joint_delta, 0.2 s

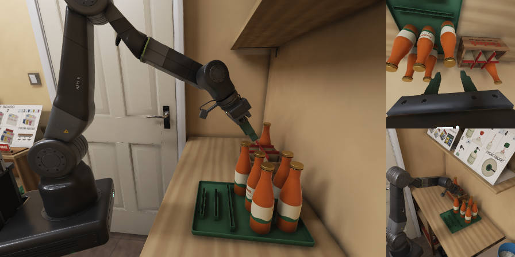R joints 6 26 89 -10 30 17, 632 -141 228, 56 -15 -82, 26 97 0, 48. Torso joints 463. Base. Camera 281 -590 414, 31 90 -29, 94 -33 -1

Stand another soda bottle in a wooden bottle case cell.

R500504505497492503500 B500500500
